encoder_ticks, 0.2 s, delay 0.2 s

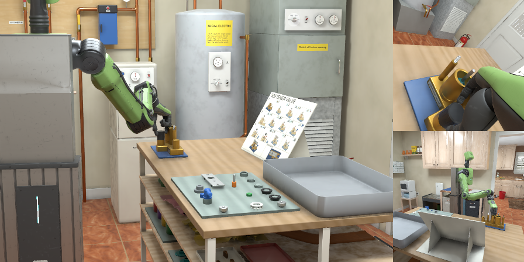R joints 26 30 85 -87 42, 569 -441 920, -3 -4 -100, 64 -77 1, 26, tips 15 18 124, 15 75 125, 7 43 73, -10 40 65. Torso joints 743. Base. Camera -1999 -289 1401, 98 -12 -18, -12 -99 0
2343,2384,3019,1061,2528,26,15,18,124,15,75,125,7,43,73,-10,40,65,743,0,0,2048

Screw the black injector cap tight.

2323,2374,3044,1126,2184,26,14,18,124,15,76,125,7,43,73,-10,40,65,743,0,0,2048
